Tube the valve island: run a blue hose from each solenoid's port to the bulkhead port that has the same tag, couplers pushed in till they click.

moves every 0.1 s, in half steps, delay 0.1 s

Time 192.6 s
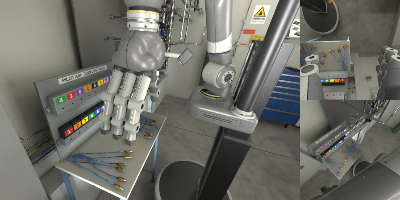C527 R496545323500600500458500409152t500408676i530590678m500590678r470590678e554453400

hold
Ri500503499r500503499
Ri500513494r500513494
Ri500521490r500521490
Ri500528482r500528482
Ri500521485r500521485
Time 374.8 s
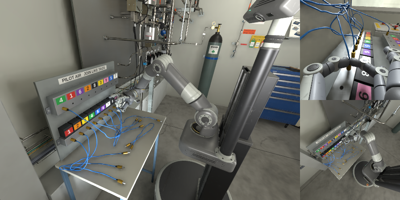C527 R447627461446526420490404475000t500486659i530598675m500508661r470598674e521544453

R513494512503500500500t500480500i500516489m500524500r500516489
R526490522506496499500t500488500i500512491m500514501r500511492e506492499
R544482525514490495500t500495500m500505500r500507494
R558478523524484491500t500499501
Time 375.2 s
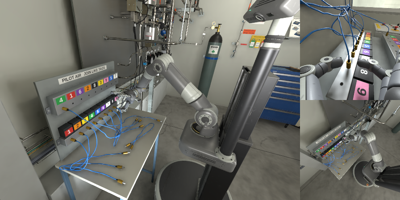C527 R450626464447528420490404473037t500469658i530622660m500530659r470620661e522543453

R563476512534476490500t500500501
R562478496539468491500
R561482475538462496500
R560488452533458502500
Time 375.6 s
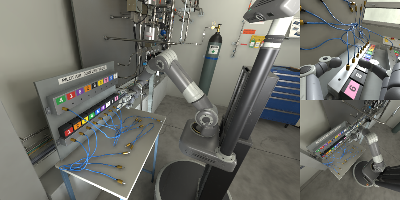C527 R464622467463550422491414450039t500468658i530624658m500530660r470624657e525535445

R555494429526454509500e511470424
R549500412518450513500e512476427
R543504400508446516500e512480437
R538506394501446516500e510484445
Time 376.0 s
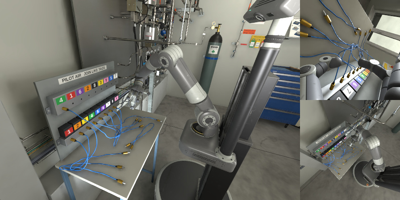C527 R476621453485564425516427434039t500468658i530624658m500530660r470624657e528528429

R530510391501446516500e509488444
R524512393502446514500
R517510396505446514500
R512512399509446514500
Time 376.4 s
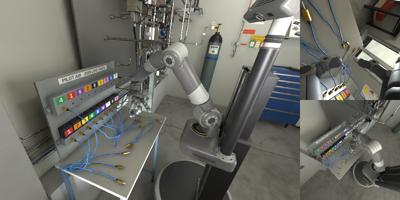C527 R483623429507565425550432446039t500468658i530624658m500530660r470624657e531525417

R508514402511448515500
R505512402511450515500
R501512407511452518500e526496437
R499514407512452521500e526498437
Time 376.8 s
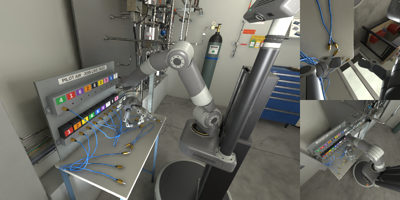C527 R486625408527573437575443466039t500468658i530624658m500530660r470624657e535523403

R496514410510450520500
R493514415510450520500
R490514419510452520500
R487514419509452519500
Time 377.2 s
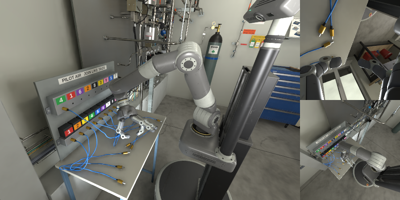C527 R485629388536582456590458495039t500468658i530624658m500530660r470624657e541522391

R485514422509452519500
R483514425509450519500
R480514429506450519500
R478514435506450519500e510518453
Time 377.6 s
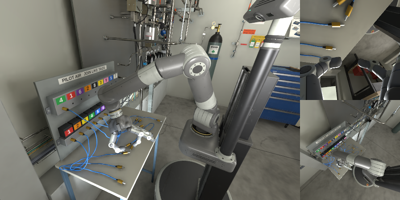C527 R481633370536591479590471532039t500468658i530624658m500530660r470624657e544526378

R477516436506450519500e510520453
R476516435503450520500e509518457
R475520442501452518500
R478524449501456518500
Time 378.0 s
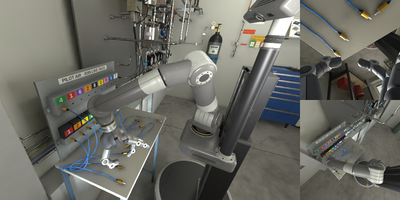C527 R475636356529596495574481564039t500468658i530624658m500530660r470624657e545530369

R481530459501462516500
R485532469499468512500
R489532485500478507500
R495530494499486504500
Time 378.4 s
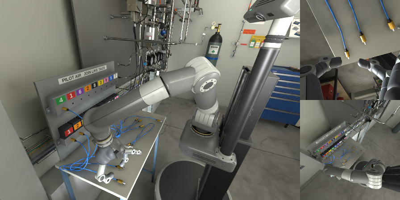C527 R471642348520598502557487581039t500468658i530624658m500530660r470624657e545533364

R497518498
hold
hold
hold
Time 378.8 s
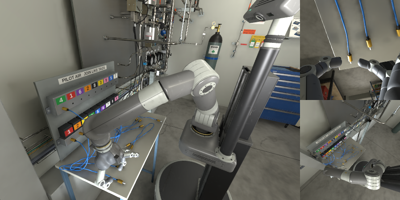C527 R470647347518598503552488585039t500468658i530624658m500530660r470624657e544535363

R502510501t500505500m500496501
R503522502502500501500
R503528502m500495500
R503528502500498500500t500504500m500495500
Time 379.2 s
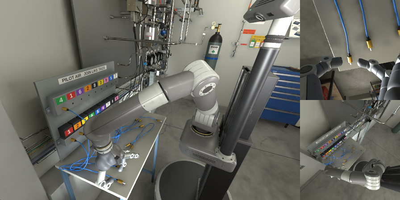C527 R470649347518598503552488585033t500471658i530624658m500528660r470624657e544535362

R503526502500498500500m500495500
R502524501t500503500m500495500
R500518500t500503500m500495500
R500510500t500503500m500495500
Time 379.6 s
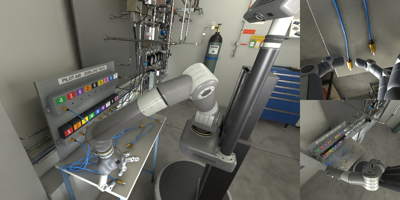C527 R471655348518598503551488585025t500474658i530624658m500522660r470624657e543538360

R500504500t500504500m500495500
Rm500495500
Rt500504500m500495500
Rt500503500m500495500
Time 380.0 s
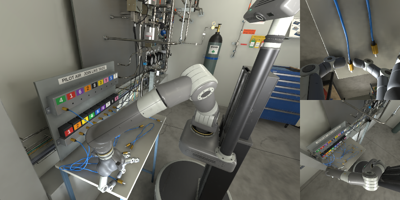C527 R471656347518598503551488585015t500478658i530624658m500516660r470624657e543538360

Rt500504500m500495500
Rt500504500m500495500
Rt500504500m500495500
Rt500504501m500496500
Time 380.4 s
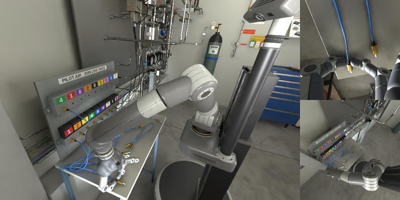C527 R471656348518598503551488585006t500482658i530624658m500511660r470624657e543538360

R502496501t500504500
R502492501t500501499m500497497r500499501
R500486500t500501498i500498501m500495496r500496504
R500480500t500503498i500497503m500493496r500495505
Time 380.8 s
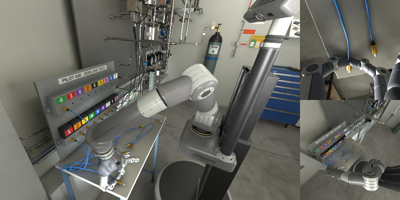C527 R471655348518598503551488585000t500485658i530624658m500508660r470624657e543537360

R500472500i500496504m500493497r500493506
R500470500t500505498i500496503r500493506
R500482500t500504498i500494505r500493506
R500494500i500492506r500492506
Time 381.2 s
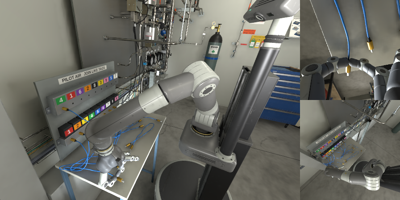C527 R471650348518598503551488585000t500485658i530618663m500507660r470618663e544535362

Ri500492506
Ri500493505r500495504
R500496500r500495503
R499482502500504500500
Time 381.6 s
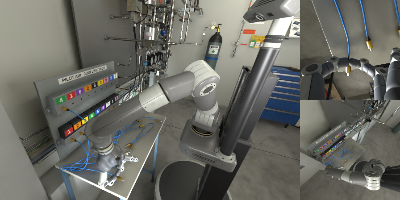C527 R471649348518598503551488585000t500485658i530610669m500507660r470611668e544535362

R499464502500508497500r500499501
R498444503499516494500
R496430505499528492500
R499426509497540488500t500504498m500493497
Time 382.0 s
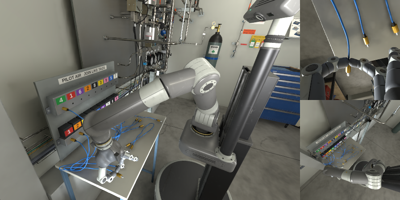C527 R471642348520598502556487581000t500485658i530607671m500507660r470604673e545533364

R501432513495546486500t500505497m500492495
R499440514493548485500t500506497m500490495
R501446516492550484500t500507496m500489494
R501452516490550483500t500508495m500488492
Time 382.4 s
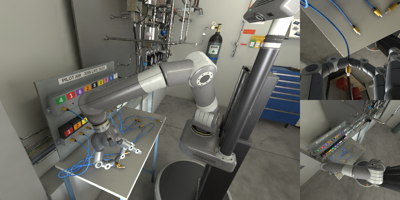C527 R471627350527596491579483559000t500485658i530607671m500507660r470606671e544529372

R498454516490548483500t500509495m500487492
R495456516492548484500
R494458518492548484500
R493460520489548485500t500509495m500485491
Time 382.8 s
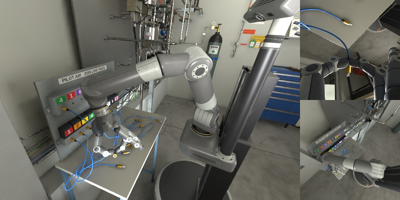C527 R470615353531590471594475523000t500485658i530607671m500506660r470606671e543524382

R489462522487548483500e502490528
R488464523487548483500
R485466524489546482500
R482466524487546483500
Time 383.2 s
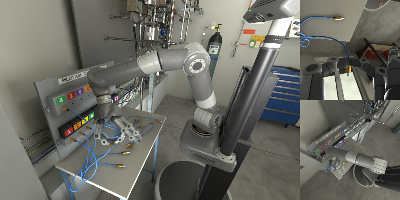C527 R468608357528584454594465494000t500485658i530607671m500506661r470606671e544522386

R479470525487546483500
R479470525486546482500
R478470526486548482500
R477472525487548483500
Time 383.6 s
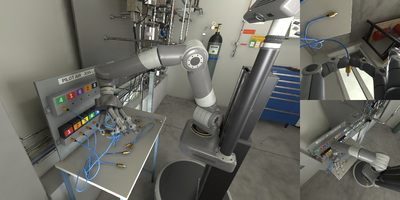C527 R464600362519576437580451466000t500485658i530607671m500506661r470606671e544520393

R475474524489546485500
R471478523489546485500
R469478522487548483500
R469478522487548483500
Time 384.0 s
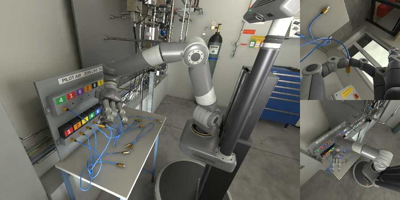C527 R458594367503568427557438446000t500485658i530607671m500506661r470606671e547517399

R466480522487546483500e515490506
R463482523487546483500e512494504
R460484520486546482500e511494505
R456484523482546484500e510496507
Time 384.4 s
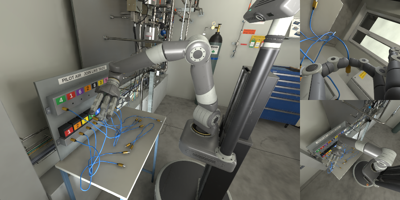C527 R450590372484561422526427437000t500485658i530607671m500506661r470606671e550515401

R452484525481546486500e508496506
R449486525481544489500
R448486524483540493500
R446490523485532497500
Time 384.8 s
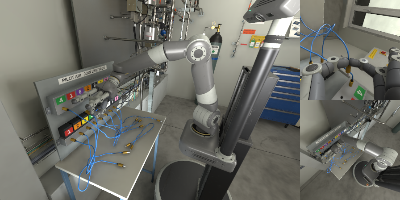C527 R439586377464553423496417445000t500485658i530607671m500506661r470606671e551515402

R450492521488524499500
R458494516492516501500
R472496512496508502500
R484500505t500509496m500487492
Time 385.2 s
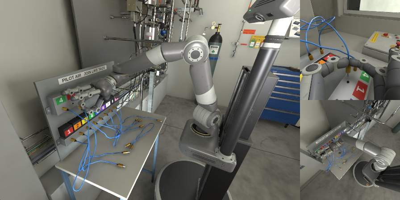C527 R428584382451547427484412455000t500485658i530607671m500506661r470606671e549516402

Rt500506497m500491495r500501499
Rt500505498m500492496
R502500501500502500500
Rt500505497m500492495
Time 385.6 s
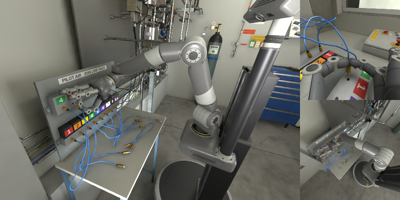C527 R426584382449546427484412455000t500485658i530607671m500506661r470603673e547516402

hold
R500498500
R492496504
R485494507500498500500
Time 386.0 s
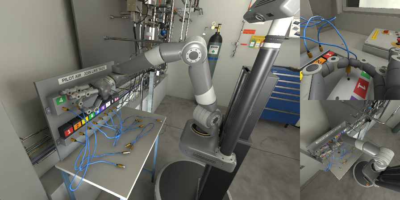C527 R425584383449546427484412456000t500485658i530607671m500506661r470602674e547517402

R482498507
R486500505
R489500502499500502500
R490500503
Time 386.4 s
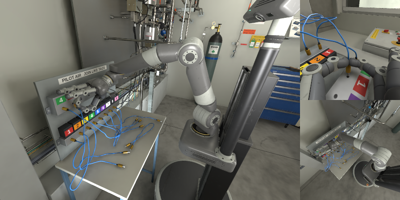C527 R422584384450546427484412455000t500485658i530607671m500506661r470602674e544518402

R494498505
R499496504
R501494508
R503494512t500507496m500490494
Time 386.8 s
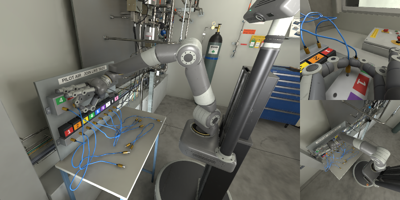C527 R421583384450546427485412456000t500485659i530607671m500506661r470602674e543519402

R503492512m500489493
R502492514t500509495m500487492
R501494513t500510494m500485490
R499496512t500511494m500484490
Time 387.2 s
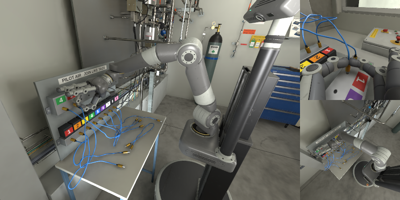C527 R422582386450546426485412456000t500485659i530607671m500506661r470602674e543518403

hold
R497496508
Rt500511493
hold
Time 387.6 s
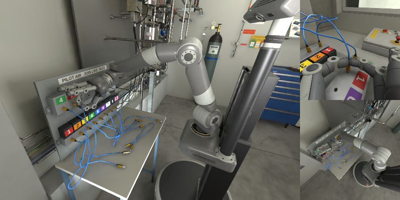C527 R422582386450546426485412456000t500485659i530607671m500507662r470602674e543518403

hold
hold
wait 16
R495498514t500513492i500501499m500481487r500506496
R493496517t500518488m500474480e494504495
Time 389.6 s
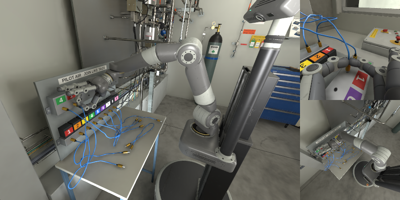C527 R422582386450546426485412456000t500485659i530607671m500506662r470602674e543518403

R490496517i500500499m500473479
R487498515i500497502
R479496519i500495503m500472479
R473496523i500493504r500504497
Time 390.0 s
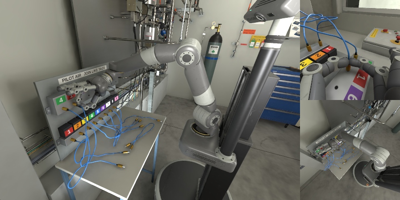C527 R421582387451546426485412455000t500485659i530607671m500507662r470604673e541519402

R475496521i500497502
R482498514t500519487i500498501
R490498510i500498501
R497498508i500499500
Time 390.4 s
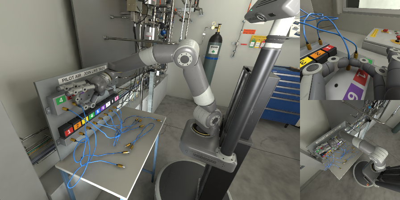C527 R420582388451546426485412455000t500485659i530602674m500507662r470602674e540520403

R502498504
R505498504i500499500
R505498504i500497501
hold
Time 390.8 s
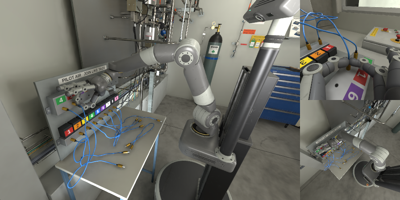C527 R420582388450546426485412456000t500486660i530600674m500507662r470602674e541519403

Ri500496502m500471478
hold
Rm500472478r500506497
R503498502t500511491i500506497m500482485r500509494
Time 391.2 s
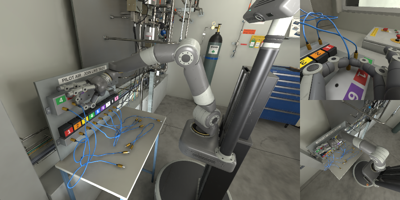C527 R420582388450546426485412456000t500486660i530596676m500507662r470602674e541519403

R502498501t500497496i500517490m500503494r500515489
Rt500486498i500524485m500519498r500518486
R503496502t500484499i500521486m500522498r500515488
R514492508503502500500t500485501i500515488r500510492
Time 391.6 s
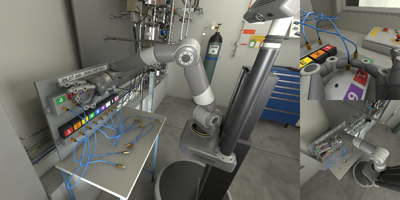C527 R420582388450546427485412456011t500480657i530614666m500515659r470618663e541519403

R526486512505500496500t500493501m500509501
R542472514514498491500m500502500
R553464512525494483500i500503497m500500501
R559460504534494478500i500503497
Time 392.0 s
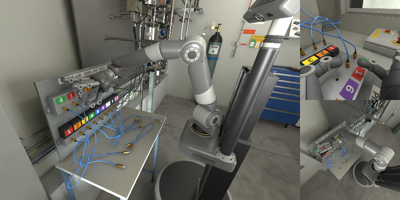C527 R427578391453553430481416449035t500470658i530620661m500528660r470625657e547516404

R561468505538494471500i500503497
R573490519534494463500
R583516536527496460500i500506495
R584538551516498462500e507498500
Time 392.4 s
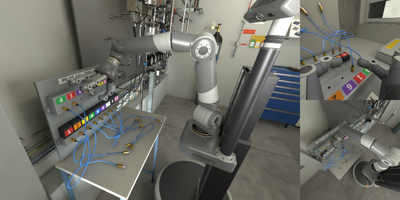C527 R443574394471578445466438430035t500470658i530618663m500528660r470625657e557512404

R583554559506502465500
R579562565502508467500
R576560573501514471500
R572558578502520474500
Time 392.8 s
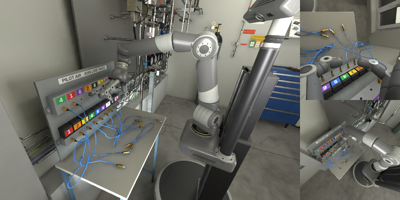C527 R461586408489586449449451429035t500470658i530624658m500528660r470625657e559511406

R571556579503526475500
R567554581505530476500
R565552584505534479500
R562550588505538479500e509496509
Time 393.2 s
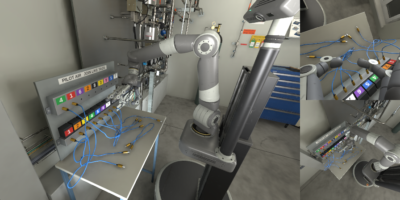C527 R477598425493588453428463442035t500470658i530624657m500528660r470625657e563510410

R561548589505540479500e501500506
R559550588507542480500e494502505
R557554589506544482500
R549556585509546484500
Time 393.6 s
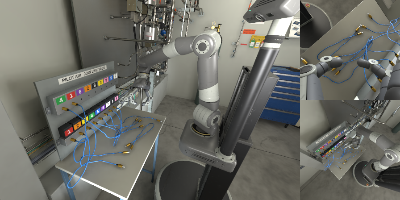C527 R490609445492590457408477468035t500470658i530624657m500528660r470625657e563510412

R540558577513548485500
R527558562518548489500
R510558547524546491500
R488558526532542494500
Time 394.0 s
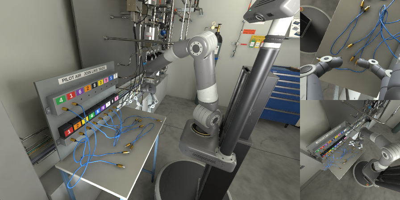C527 R498624462488595473401489506035t500470658i530624657m500528660r470625657e557511410

R471556506538538496500
R462552494540532497500
R458552489540528497500
R463552490534522498500
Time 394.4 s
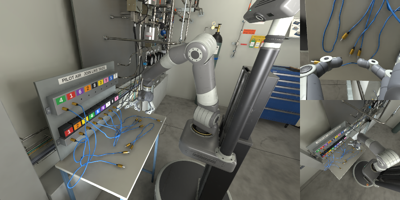C527 R493635463488599499404488527035t500470658i530624657m500528660r470625657e553514399

R469550492528518498500
R476544495520510503500
R485534497512504504500
R494518498
